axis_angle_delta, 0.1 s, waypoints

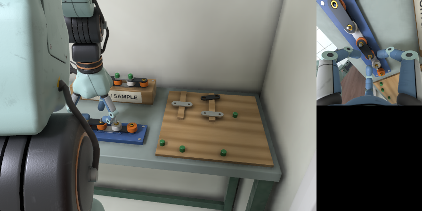R 365 94 903, 6 4 -100, 50 -86 -1, 41, tips 0 -28 132, 25 14 133, -25 14 133. Base. Camera -169 -153 1326, 81 13 -57, 15 -99 -1

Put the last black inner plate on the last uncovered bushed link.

position: 3.6 -6.1 2.0; rotation: -0.17 0.01 -0.98 0.5; gripper: 4.1; thumb: 0.0 0.0 0.0; index: 0.0 0.0 0.0; middle: 0.0 0.0 0.0
base: -0.1 0.0 0.0
